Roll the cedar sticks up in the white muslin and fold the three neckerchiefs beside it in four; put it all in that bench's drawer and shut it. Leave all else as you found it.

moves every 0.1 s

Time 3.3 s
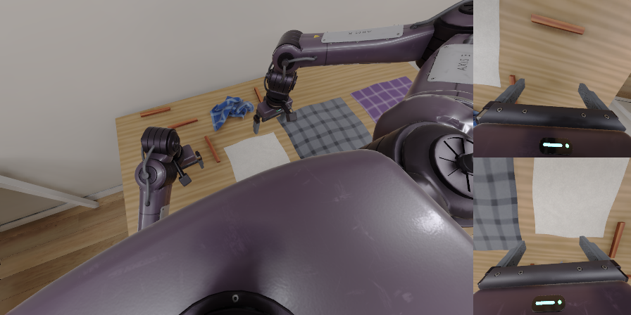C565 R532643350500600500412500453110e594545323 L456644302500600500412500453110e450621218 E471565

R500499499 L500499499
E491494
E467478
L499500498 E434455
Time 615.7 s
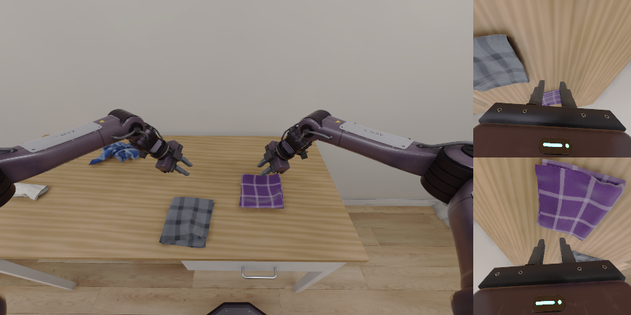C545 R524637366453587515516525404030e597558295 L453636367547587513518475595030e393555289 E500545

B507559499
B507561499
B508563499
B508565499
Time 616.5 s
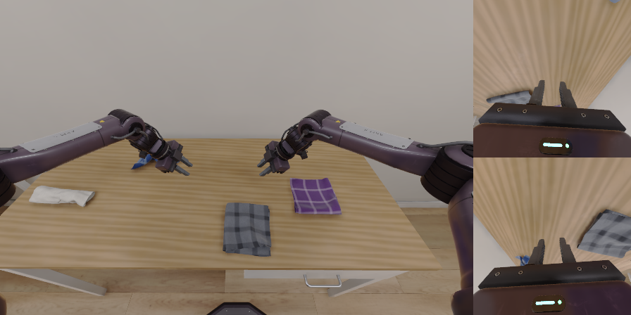C545 R525636366453587515516525404030e594557295 L453636367547587513518475595030e390555289 E500545

B508565498
B508564499
B507563499
B507561499
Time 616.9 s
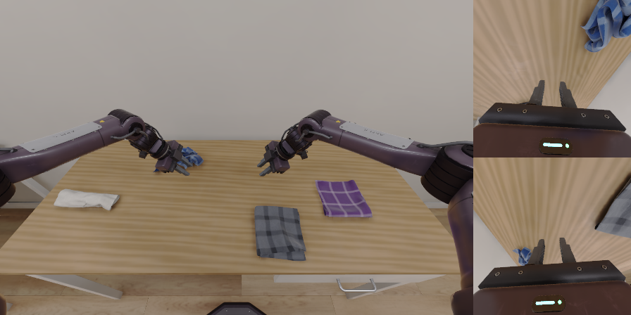C545 R525637366453587515516525404030e598557294 L453636367547587513518475595030e393555289 E500545

B507558499
B507556499
B507553499
B506550499
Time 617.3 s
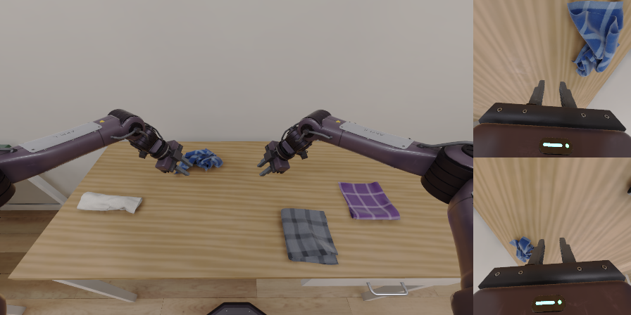C545 R525636366453587515516525404030e595557295 L454636367548587513518475595030e391555289 E500545

B505546499
B505542499
B505538500
B504534500
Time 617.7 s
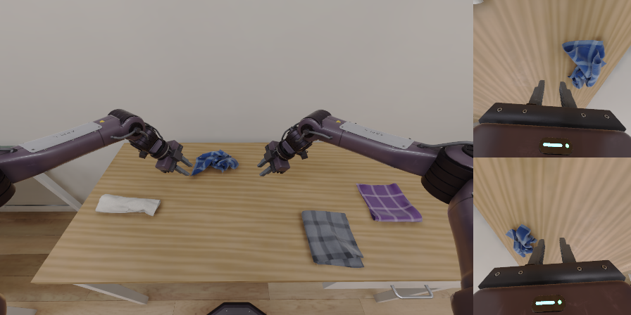C545 R525636366453587515516525404030e598557294 L454636367548587513518475595030e394555289 E500545

B503529499
B503524499
L502499498 B503519500
B502514500
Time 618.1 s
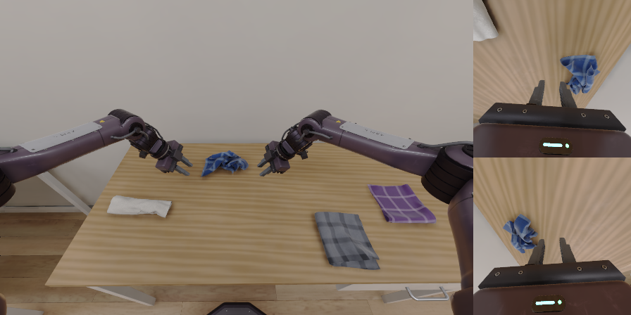C545 R525636366453587515516525404030e598557295 L454636367548587513518475595030e393555289 E500545

B501509500
hold
hold
hold
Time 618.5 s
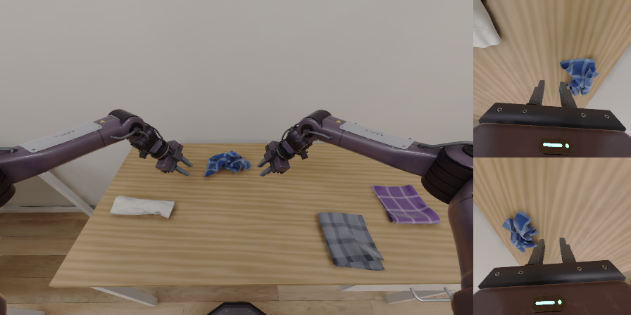C545 R525636366453587515516525404030e598557294 L454636367548587513518475595030e394555289 E500545

hold
hold
hold
R500500500501499499500 L500499499501502501500
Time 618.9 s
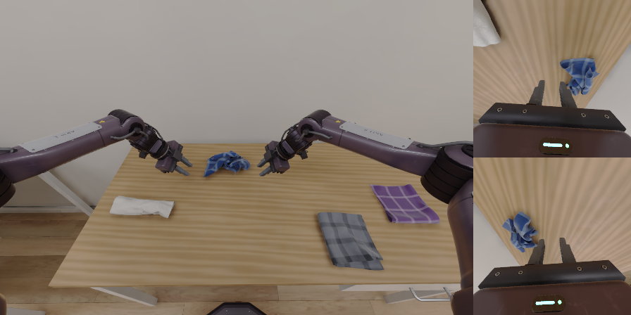C545 R525636366453587515516525404030e598557294 L453636367547587513518475595030e393555289 E500545

R500500501501498497500 L502499499502505502500
R499501504502497495500 L503499500503509503500
R498502506503495493500 L503499500504512504500
R498503508503494492500 L503500500506514505500
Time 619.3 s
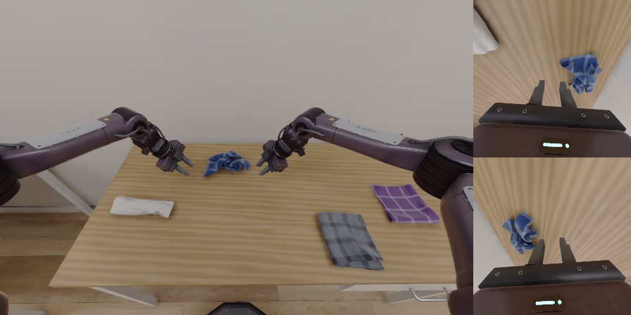C545 R524637368459590515523526406030e594556297 L454636367545588511531472591030e396554291 E500545

R498502508503494491500 L503500500506516506500
R498503508503494491500 L504500500506516506500
R498503508504494491500 L504499501506516506500
R498503508504494491500 L503500500506516506500
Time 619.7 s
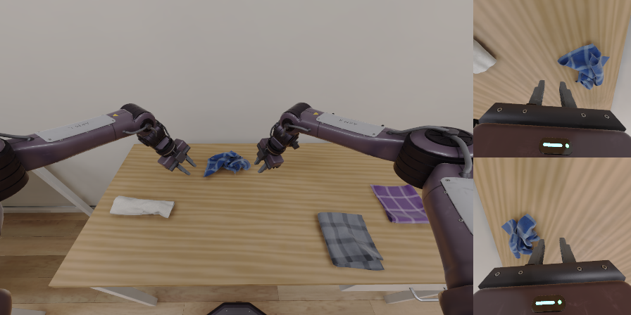C545 R523639373470594516535526410030e585553301 L456637368540591509555468577030e400551294 E500545

R498502508503494491500 L504499501506516506500
R498502508503494491500 L503499501506515506500
R497502509504494491500 L503500501506515506500
R498502509504494491500 L503500501506516506500
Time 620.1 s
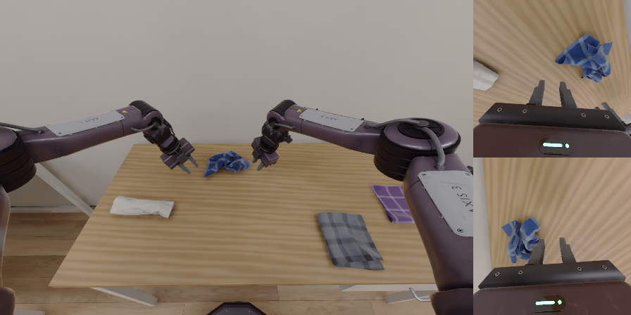C545 R522641377482597518547525415030e575552305 L457637369534594509575468558030e404548296 E500545

R498502508503494491500 L504500500506516506500
R498502508503493491500 L504499501506516506500
R498502508504493491500 L504499501506516506500
R499502508504494491500 L504499501506515506500
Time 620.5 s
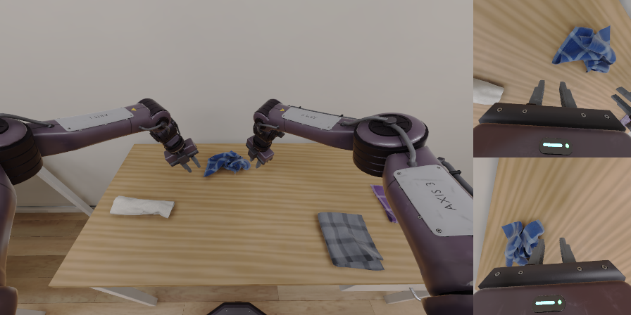C545 R521642381493597521559521422030e565551307 L458637370527596510589471534030e407545298 E500545

R498502508504494491500 L504500501506515506500e513492506
R498502509504494491500 L504499501506516506500
R498503509503494491500 L503499501506516506500
R498502508503494491500 L503499501506516506500
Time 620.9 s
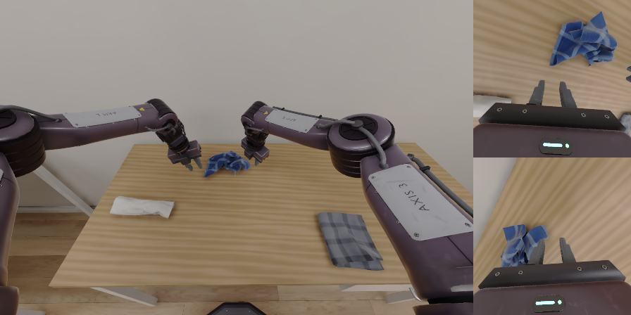C545 R520643386503597526567517428030e553552307 L460638371522597512596477512030e411542300 E500545

R498502507504494491500 L503500501505516506500
R499502508504494491500 L504499502506516506500
R499501508503494492500 L504499502506514506500
R499499504502496495500 L503499500503509503500
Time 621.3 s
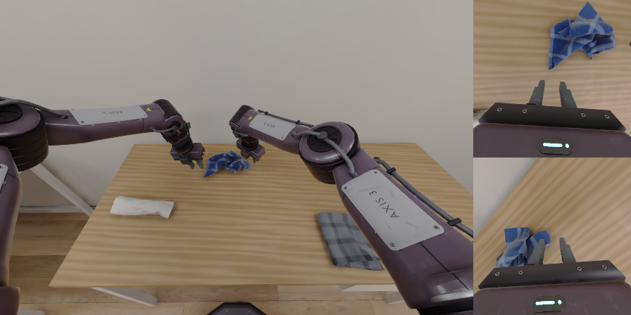C545 R519645390514594531576510436030e542556306 L461638372517597516598486486030e414539300 E500545

Re492513497 L502499498501503501500
Re498515498
Re497514497
Re496512497
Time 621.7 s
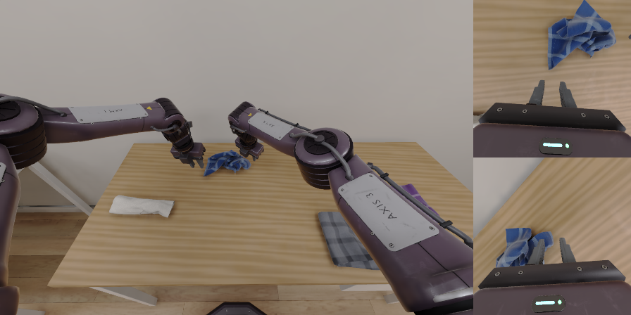C545 R518643392515593532578509438030e541559305 L461636372516597517597488481030e414538300 E500545

hold
Re497511498
L500499499e505499503
Re501509498
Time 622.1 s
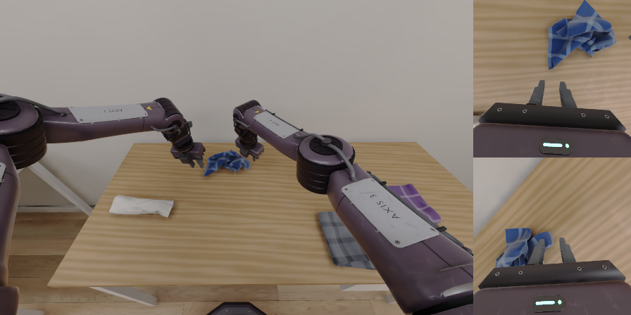C545 R518643392516593532577509437030e541561305 L461636372516597517597488481030e414538300 E500545

R501498496e506512499
Re511516500
R505499496e508514499
Re504510499
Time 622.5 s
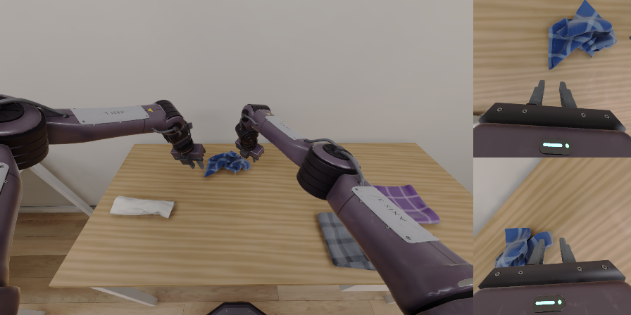C545 R518645391516593532578508437030e545567305 L461638372516597517597488481030e414539300 E500545

Re504510499
Re504511498
Re503511498
Re502512497
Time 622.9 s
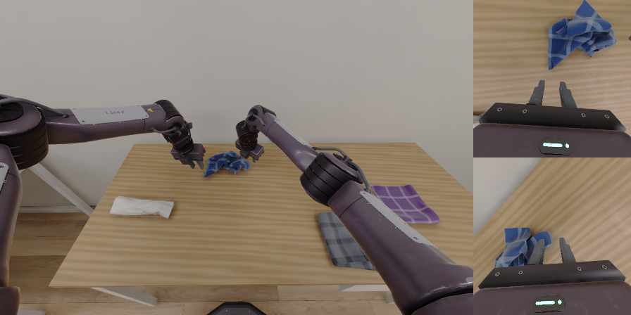C545 R518645391516593532578509437030e549573304 L461638372516597517597488481030e414539300 E500545

Re503514496
R501500499501499499503e500512496 L501499499501503501503
R499501503502496495500 L503499500503509503500
R498501507503494492500 L504499501505513505500e506503503
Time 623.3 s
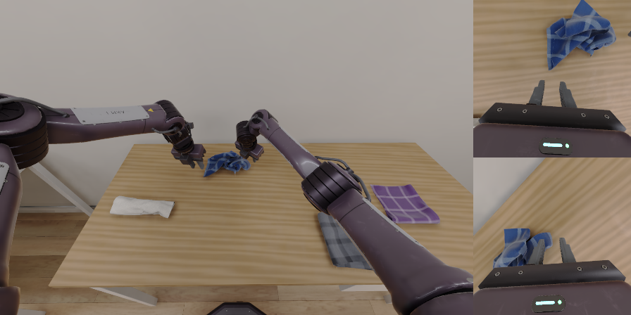C545 R518645392518592534579506440033e549577303 L462638373515597518596490475030e415538301 E500545

R498499508504495492500 L503499502506514506500e505505503
R498499506503495493500 L502500501505513505503
R499499504502496495500 L503499500503509503503
R500499500502498498500 L503499499502505502503
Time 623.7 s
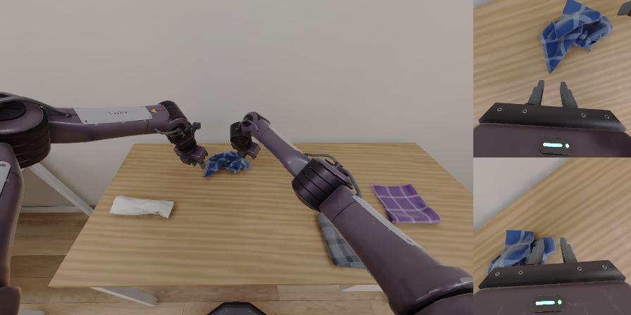C545 R517645396525589539584500446033e544575303 L463638374512597523590499457033e415538301 E500545

R502499498 L502499499
hold
R502499497500500500500
R501499497
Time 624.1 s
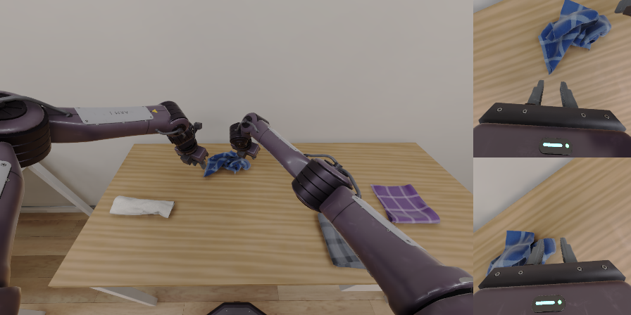C545 R517645396525588540584500446033e544575303 L463637374511597523590500455033e416538301 E500545

hold
hold
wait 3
R502499496
hold
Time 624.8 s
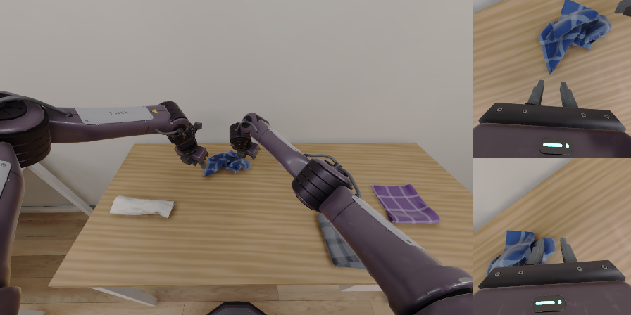C545 R517645396525588540584500446033e545575303 L463638374512597523590500456033e416538301 E500545

hold
R502498497
hold
R501499497
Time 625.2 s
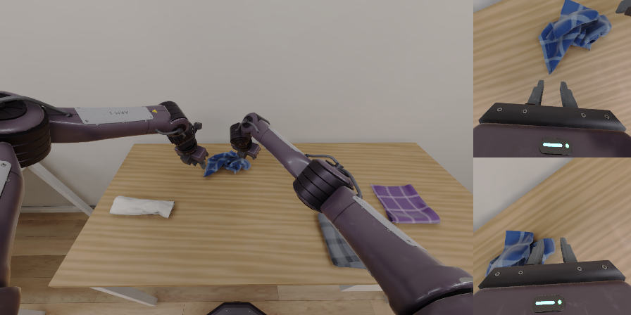C545 R517645396525588540584500446033e545575303 L463638374512597523590500456033e416538301 E500545

R501503497e495501500 L500503499e504506502
R501510497e495509500 L500510499e504514502
R501516498e495516500 L501517498e504521502
R501518498e496518500 L501518499e504522502
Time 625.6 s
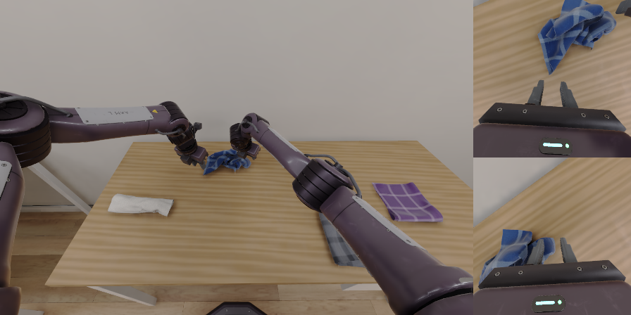C545 R517646396525588540584500446033e545576303 L463638374511597523590500456033e416539301 E500545

R501514498e496514500 L501514499e503517502
R502506497
L501500498
hold
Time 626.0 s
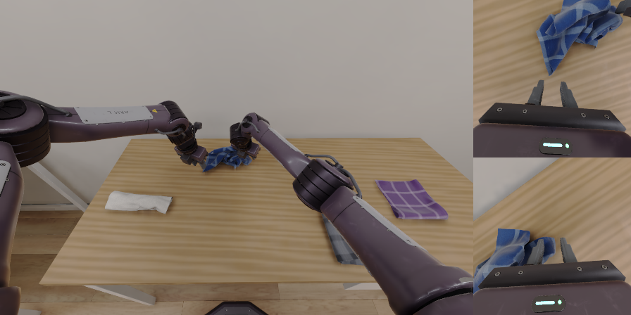C545 R517646396525588540584500446033e545575303 L463637374512597523590500456033e416538301 E500545

hold
hold
R498501501
R497503503
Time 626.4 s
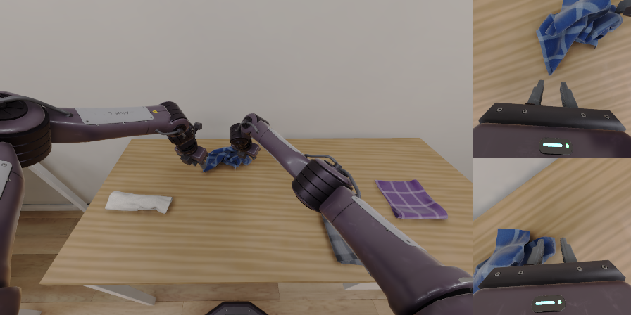C545 R517646397525588540584500446033e543575303 L463638374511597523590500456033e416538301 E500545

R497506502e482496497
R497509502e484500496
R499511500e488503496
R501512497e492505496
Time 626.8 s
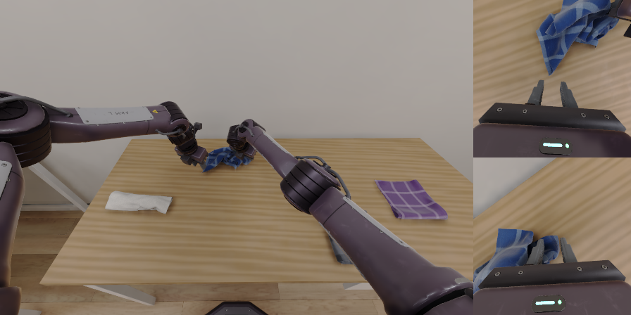C545 R515651399525588539584500446033e537575301 L463638374512597523590500456033e416538301 E500545

R502510496e495505497
R502506496e496503498
R502505495e497503498
Re498502499
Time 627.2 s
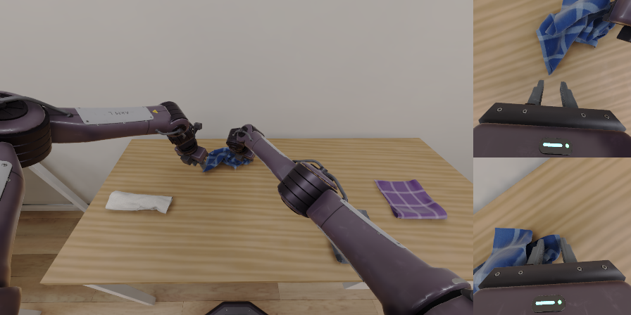C545 R515653400525588540584500446032e537576301 L463638374512596524590500456033e416538302 E500545

R503504496499500500497
hold
R503504495499500500490
R503504495499500500490
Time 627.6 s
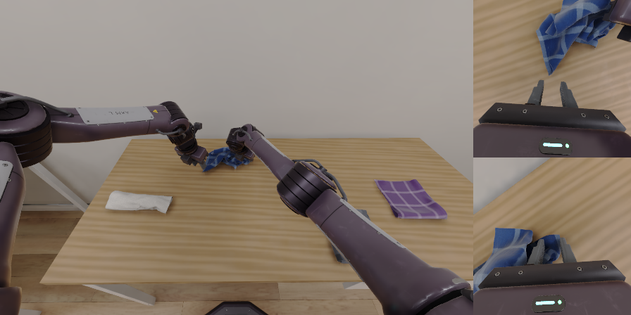C545 R515653400525588540584501446025e536575301 L463638374511597523590500456033e416538302 E500545

R504504495499500499507
R505504494
hold
hold
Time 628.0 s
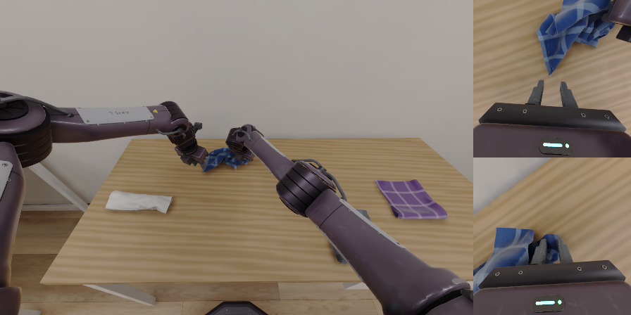C545 R515653400525588540585500447026e536575301 L463638374512597523590500456033e416538302 E500545

hold
R503504495499500500496
Re502505499
hold
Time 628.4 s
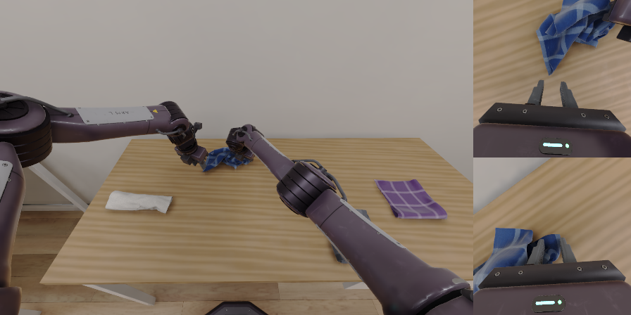C545 R515653400525588540584500446031e536576301 L463637374512597523590500456033e416538302 E500545

R503504495
R502504495
R503504495499500500495e499504498
hold
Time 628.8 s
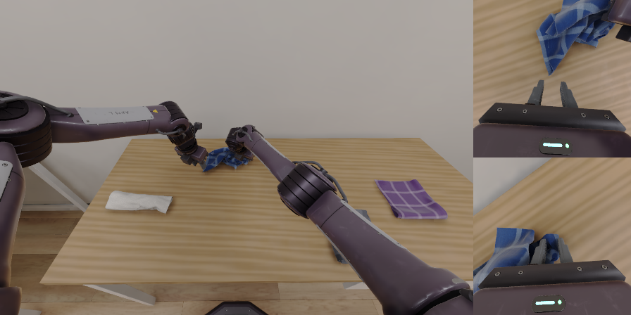C545 R514653400524588540585501447023e537577301 L463638374512597523590500456033e416538302 E500545

hold
R504504494499501499495
Re497503498
R503504494499500499495
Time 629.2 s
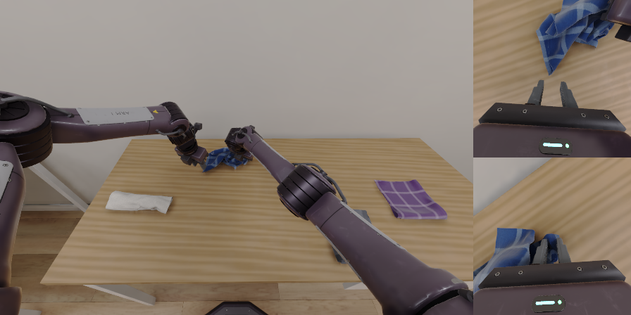C545 R514653400525588540584501446018e537578301 L463638374512597523590500456033e416538302 E500545

hold
R503504494499500500496e498502499
Re498503499
R503504495499500500496
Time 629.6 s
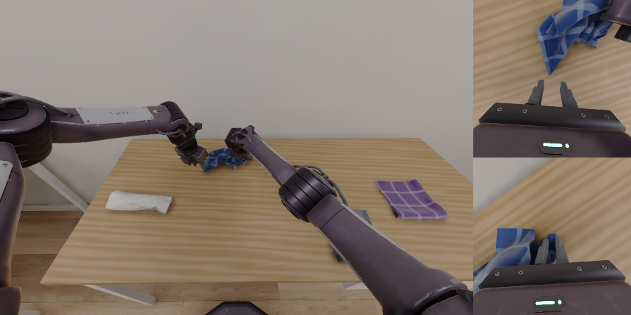C545 R514653401525588540584501446013e537579300 L463638374511597523590500456033e416538302 E500545

hold
R504504494499500499497
R503504494e498503498
R503504494499500500500e499504498
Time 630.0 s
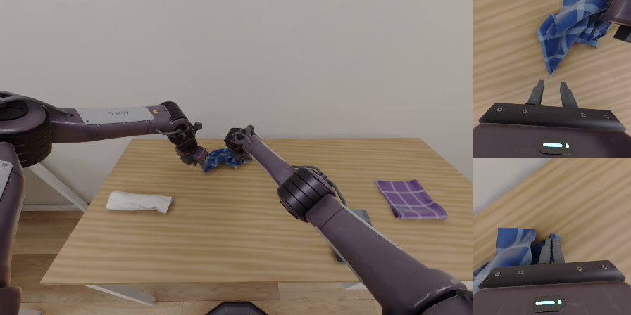C545 R514653401525588540584500446003e537579300 L463638374512597523590500456033e416538302 E500545

Re498501499
R504504494499500500497
hold
hold
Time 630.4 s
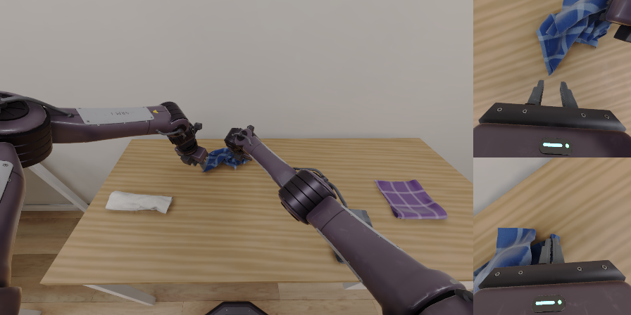C545 R513653401525588541584501446002e537580300 L463638374512597523590500456033e416538302 E500545

R503504494499500500505
hold
hold
hold
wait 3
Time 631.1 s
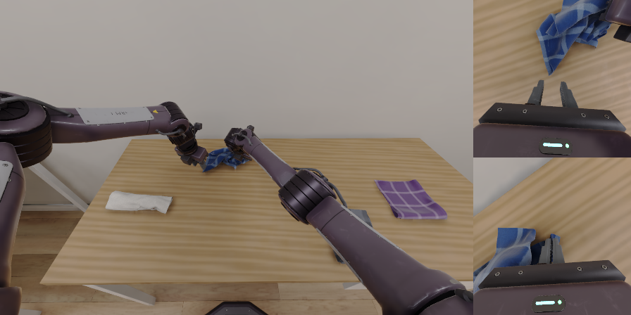C545 R513653401525588541584501446003e537580300 L463638374512597523590500456033e416538302 E500545

R507499493 L504500500
R511493492 L508500502
R520484492499499500500 L515500504
R528478490499497501500 L521500505
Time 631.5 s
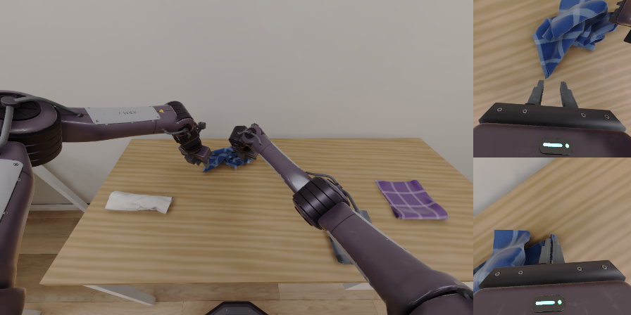C545 R519649398524588540585500448003e546586299 L468638375511597523590500456033e419539302 E500545

R538478488498495501500 L526499507
R543481488498493501500 L529499509500501500500
R541484490498493501500 L534500511
R536488491498494500500 L539502513500500500500
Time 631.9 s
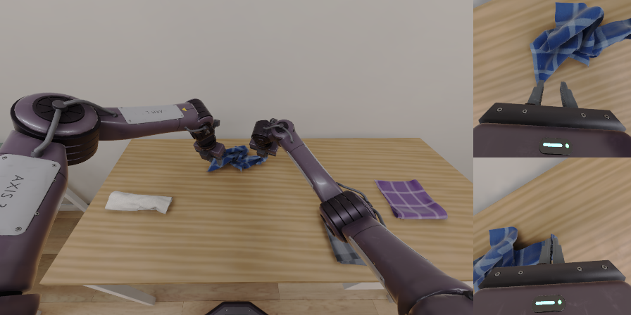C545 R536641394519590540590500456003e562594295 L481639381512597523589500455033e431542306 E500545

R522492493499496500500 L540504514
R509495496 L537503512
R502497497 L527502508
R501498498 L516501504
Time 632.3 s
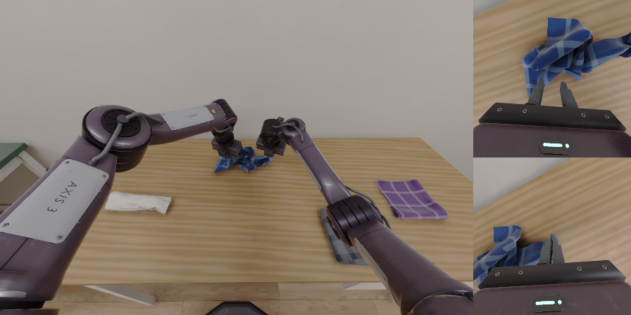C545 R540640392518590540591500459003e565595293 L495640386511597523589500455033e449548307 E500545

L507500501
hold
L498499498
hold
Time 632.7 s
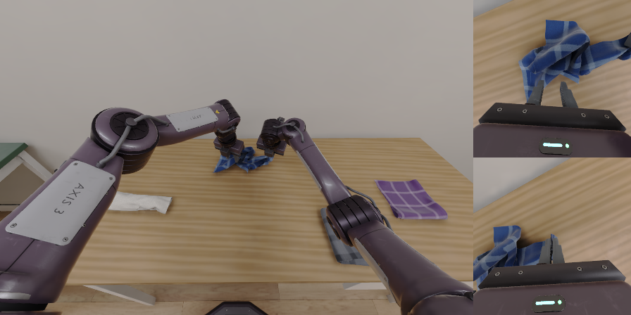C545 R540640393518590540591500458003e566595293 L497640386511597523589500455033e452549307 E500545

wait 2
R499499499
R498499499 L497500497
R498498499
L498499498
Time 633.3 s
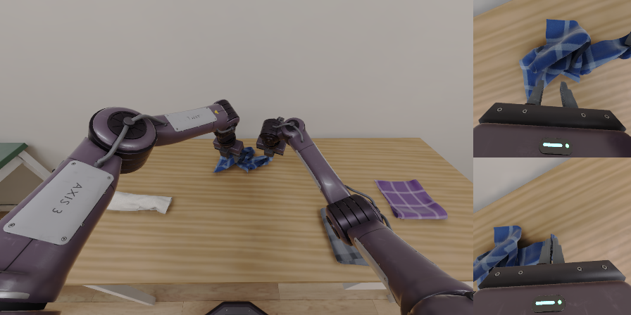C545 R540640393518590540591500458003e565595293 L496641386511597523589500455033e451549307 E500545

hold
hold
R499500498500499502500 L500499497
R499500498500497504500 L501500497500499500500
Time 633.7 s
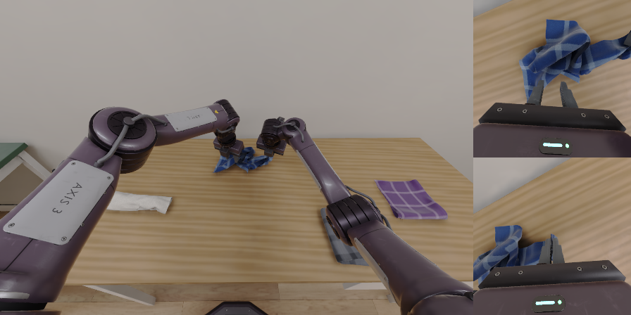C545 R540640393516590540591502459003e566595293 L497641386512597523589500455033e451548307 E500545

R500499499501495507500 L503500496501498499500
R500499499501494511500 L505500495501498499497
R499500499501493513500 L506500495502497500500
R499500499502492514500 L507501494502497500500
